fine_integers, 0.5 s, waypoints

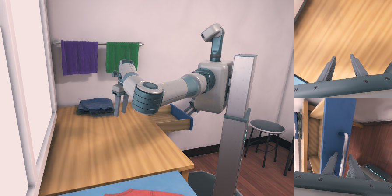R 363 -393 669, 50 62 -60, -38 -47 -80, 39. L 426 455 949, 18 0 -98, 0 -100 0, 52. Base. Camera -229 1247 1335, 50 -82 -28, -85 -53 3
36286,-39286,66905,-21161,7425,-3676,3868,42611,45502,94916,31284,59,2819,5201,0,0,0

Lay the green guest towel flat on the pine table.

33779,-42811,69516,-21215,7835,-3519,3868,42597,45518,94910,31286,59,2820,5201,-3,-7,-5
